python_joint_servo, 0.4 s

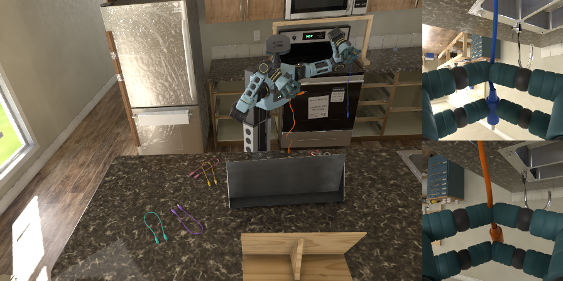R joints 79 68 -17 104 -95 99 103, 480 -364 485, 79 22 -58, -26 96 0, 0, tips 19 -4 107, 19 5 108, -19 4 105, -19 -6 105. L joints 93 56 -31 117 80 -103 -53, 460 232 488, 79 -21 -57, 26 97 0, 0, tips 19 4 107, 19 -7 110, -19 -10 107, -19 10 107. Torso joints 765. Base. Camera 1260 -1563 1146, -66 52 -54, 66 75 -8
right.servo_j([1.374, 1.192, -0.299, 1.817, -1.665, 1.725, 1.802])
right.gripper.move(0.000)
right.move_thumb(0.019, -0.004, 0.107)
right.move_index(0.019, 0.005, 0.108)
right.move_middle(-0.019, 0.004, 0.105)
right.move_ring(-0.019, -0.006, 0.105)
left.servo_j([1.616, 0.975, -0.545, 2.043, 1.395, -1.803, -0.919])
left.gripper.move(0.000)
left.move_thumb(0.019, 0.004, 0.107)
left.move_index(0.019, -0.007, 0.110)
left.move_middle(-0.019, -0.010, 0.107)
left.move_ring(-0.019, 0.010, 0.107)
torso.move(0.765)
base.move(0.000, 0.000, 0.000)

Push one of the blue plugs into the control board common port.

right.servo_j([1.374, 1.193, -0.298, 1.818, -1.664, 1.725, 1.802])
right.gripper.move(0.001)
right.move_thumb(0.019, 0.008, 0.097)
right.move_index(0.019, -0.013, 0.090)
right.move_middle(-0.019, -0.009, 0.093)
right.move_ring(-0.019, 0.008, 0.093)
left.servo_j([1.616, 0.975, -0.545, 2.044, 1.396, -1.804, -0.918])
left.move_thumb(0.019, -0.008, 0.096)
left.move_index(0.019, 0.013, 0.089)
left.move_middle(-0.019, 0.008, 0.091)
left.move_ring(-0.019, -0.008, 0.091)
base.move(0.001, -0.005, -0.042)
